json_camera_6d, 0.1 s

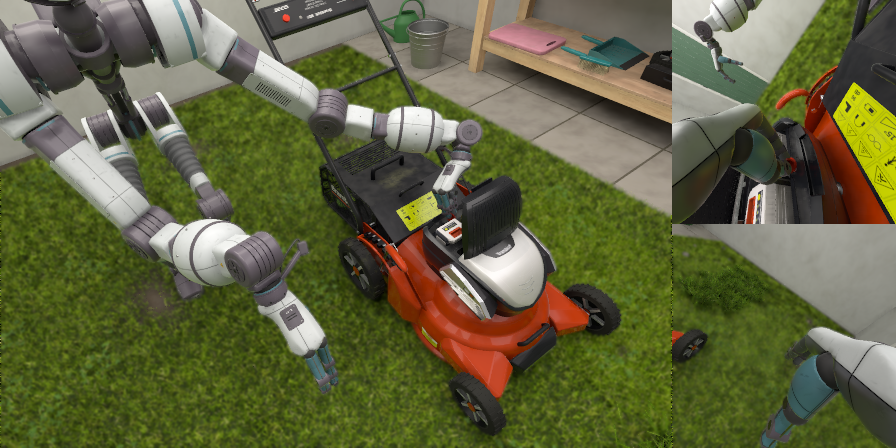R -52 274 829, 9 68 72, 54 57 -61, 119, tips 21 -14 152, 30 130 154, 6 130 155. L 379 -39 1298, 28 88 39, 73 -46 51, 0, tips 19 -49 153, 25 -67 154, 9 -56 79. Camera 1334, -9 -68 -72
{"right": {"position": [-0.052, 0.274, 0.829], "rotation": [0.834, -0.451, 0.319, 0.545, 0.573, -0.613], "gripper": 0.119, "thumb": [0.021, -0.014, 0.152], "index": [0.030, 0.130, 0.154], "middle": [0.006, 0.130, 0.155]}, "left": {"position": [0.379, -0.039, 1.298], "rotation": [-0.623, -0.143, 0.769, 0.729, -0.461, 0.505], "gripper": 0.000, "thumb": [0.019, -0.049, 0.153], "index": [0.025, -0.067, 0.154], "middle": [0.009, -0.056, 0.079]}}

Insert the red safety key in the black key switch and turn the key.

{"right": {"position": [-0.052, 0.274, 0.829], "rotation": [0.834, -0.451, 0.319, 0.544, 0.573, -0.613], "gripper": 0.119, "thumb": [0.021, -0.014, 0.152], "index": [0.030, 0.130, 0.154], "middle": [0.006, 0.130, 0.155]}, "left": {"position": [0.379, -0.037, 1.299], "rotation": [-0.628, -0.156, 0.762, 0.729, -0.462, 0.505], "gripper": 0.001, "thumb": [0.023, -0.067, 0.147], "index": [0.027, -0.051, 0.148], "middle": [0.009, -0.056, 0.079]}}
